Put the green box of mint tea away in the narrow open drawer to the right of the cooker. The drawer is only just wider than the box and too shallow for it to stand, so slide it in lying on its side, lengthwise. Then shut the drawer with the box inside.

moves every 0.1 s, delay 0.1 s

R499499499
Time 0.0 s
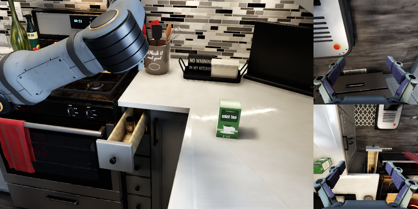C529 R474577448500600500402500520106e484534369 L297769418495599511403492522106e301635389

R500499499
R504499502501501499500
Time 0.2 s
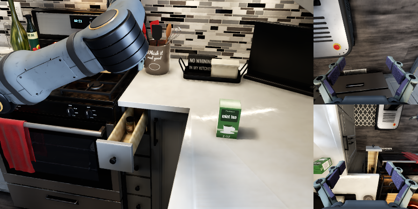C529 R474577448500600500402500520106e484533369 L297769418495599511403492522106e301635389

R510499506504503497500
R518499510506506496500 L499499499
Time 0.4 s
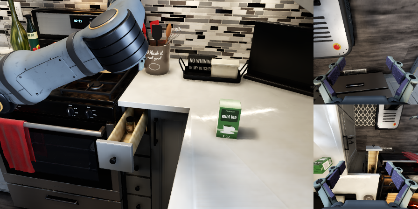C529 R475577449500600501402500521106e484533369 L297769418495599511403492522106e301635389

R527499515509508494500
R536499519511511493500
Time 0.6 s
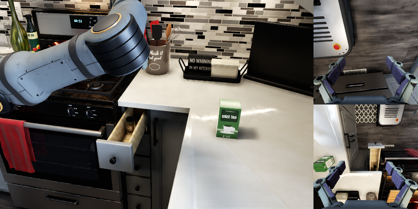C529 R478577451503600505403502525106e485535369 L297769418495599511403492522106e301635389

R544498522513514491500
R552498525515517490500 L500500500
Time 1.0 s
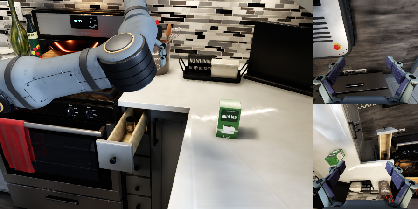C529 R495577459515597519409506542106e488544371 L297769418495599511403492522106e301635389

R570502523518526487500e508542516
R574504520518528487500e506547518
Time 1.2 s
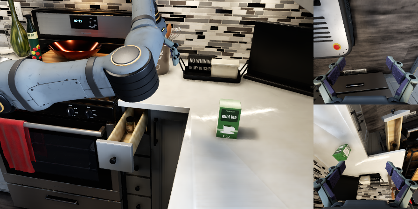C529 R507577464524594526417507555106e490550373 L297769418495599511403492522106e301635389

R574508516517530487500e504551522
R573513512516531487500e501548525
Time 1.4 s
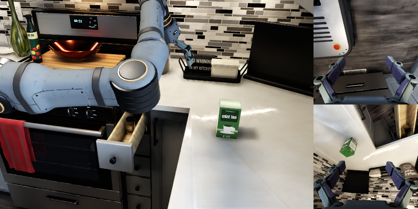C529 R520578467535589530428505569106e491558375 L297769418495599511403492522106e301635389

R569518507514532487500
R564523503512532487500
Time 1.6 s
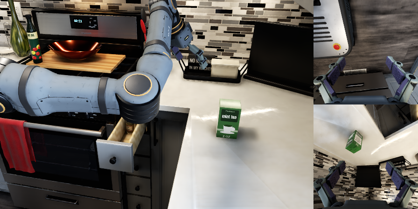C529 R533581469547583530443503582106e491567380 L297769418495599511403492522106e301635389

R557527500510532487500
R548532498508531487500
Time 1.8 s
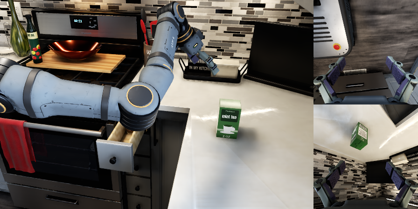C529 R545586470558578525460500592106e490576385 L297769418495599511403492522106e301635389

R538534497506529487500
R528534497503527486500
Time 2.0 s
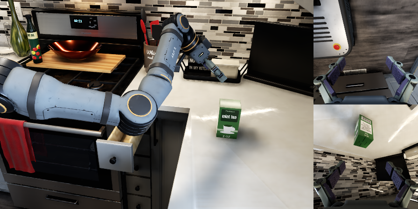C529 R554592470566573517478497597106e488584391 L297769418495599511403492522106e301635389

R518534498501524486500
R509531501499521487500
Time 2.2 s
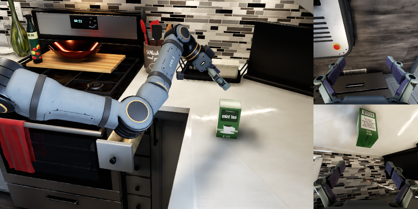C529 R559598469574567507494497600106e485590397 L297769418495599511403492522106e301635389

R501528503498518487500
R495524505498515487500
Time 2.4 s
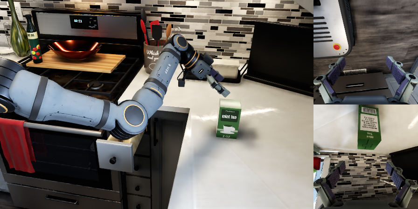C529 R561604470578562497506497600106e481596402 L297769418495599511403492522106e301635389

R491520507497512488500
R489515508497510489500
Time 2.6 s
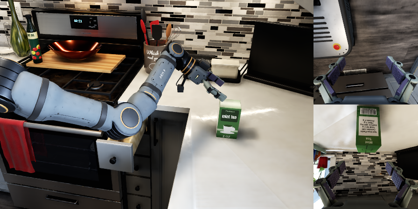C529 R560609471582556489515498599106e477600408 L297769418495599511403492522106e301635389

R488511509497507490500
R488508508497505491500
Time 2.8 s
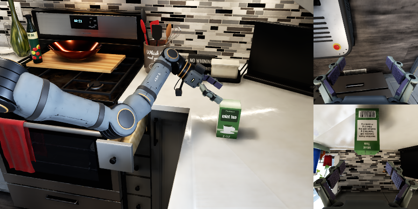C529 R558612472585550483521499598106e473603412 L297769418495599511403492522106e301635389

R489506507497504493500
R492503505498503495500
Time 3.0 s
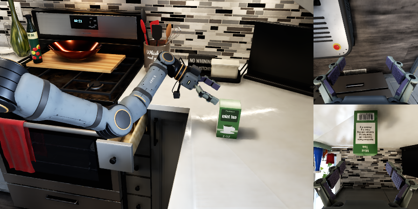C529 R556613474587546479523500597106e470605415 L297769418495599511403492522106e301635389

R494501503
hold
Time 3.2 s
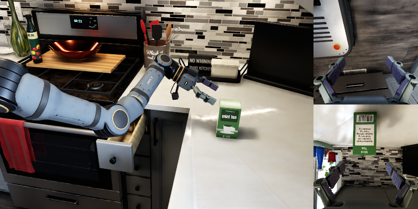C529 R555614475587543477525500597106e467606418 L297769418495599511403492522106e301635389

hold
hold
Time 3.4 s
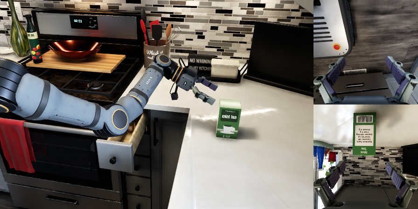C529 R554614475588543477525500597106e467606418 L297769418495599511403492522106e301635389

hold
hold
R499498498
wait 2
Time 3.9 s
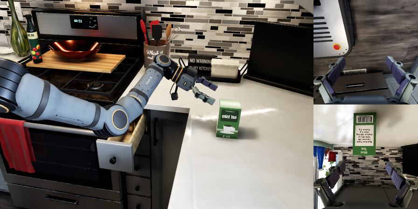C529 R554614475588543477525500597106e467607418 L297769418495599511403492522106e301635389

hold
R500500498500500499480
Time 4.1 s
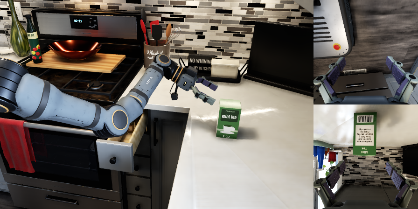C529 R554614475588543477525500597106e467607418 L297769418495599511403492522106e301635389

R503508496500498497500
R507516494499495494500
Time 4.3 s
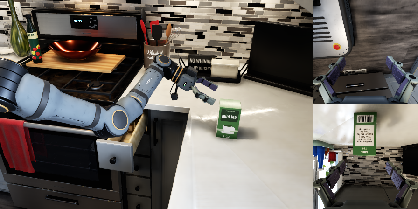C529 R554614475588542477525500597105e467607418 L297769418495599511403492522106e301635389

R508519493498495494500
R507516493499495495500
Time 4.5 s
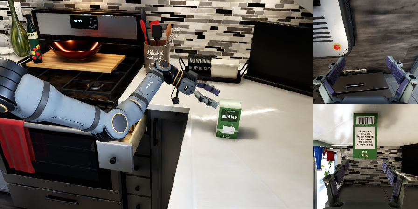C529 R556618474590539480522500598086e467608415 L297769418495599511403492522106e301635389

R504510496499497496500
R502505497
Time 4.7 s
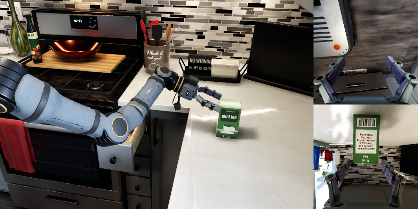C529 R557621473592536482520500598086e467610413 L297769418495599511403492522106e301635389

hold
R499500499
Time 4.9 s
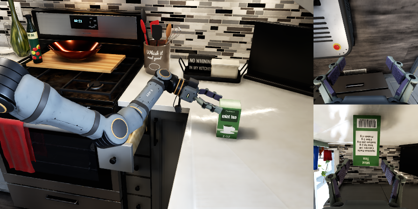C529 R558622473592534482519500598086e467611411 L297769418495599511403492522106e301635389

hold
R499499499500500500481
hold
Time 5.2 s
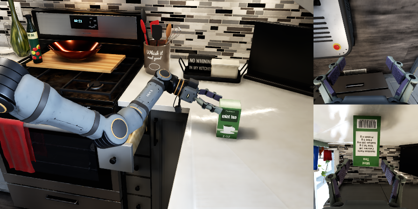C529 R558622473592534482519500598086e467611411 L297769418495599511403492522106e301635389

hold
hold
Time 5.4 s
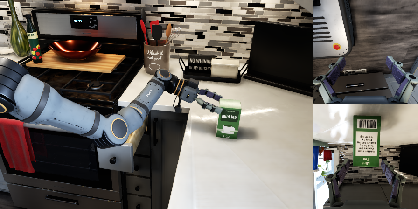C529 R558622473592534482519501598084e467611411 L297769418495599511403492522106e301635389

hold
hold
